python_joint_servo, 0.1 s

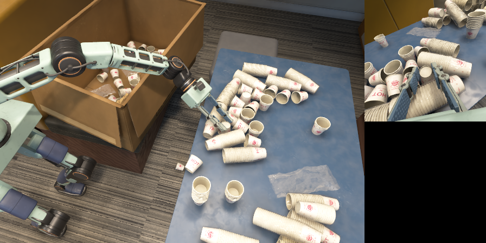R joints -37 71 -2 49 -73 49 -75, 798 303 808, 80 -33 -50, -37 -93 1, 35. Torso joints 232. Camera 793 -278 1603, -15 56 -82, 97 26 0
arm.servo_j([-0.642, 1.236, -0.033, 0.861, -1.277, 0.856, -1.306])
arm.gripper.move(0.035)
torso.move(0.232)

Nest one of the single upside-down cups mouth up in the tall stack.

arm.servo_j([-0.641, 1.238, -0.031, 0.856, -1.276, 0.858, -1.310])
arm.gripper.move(0.032)
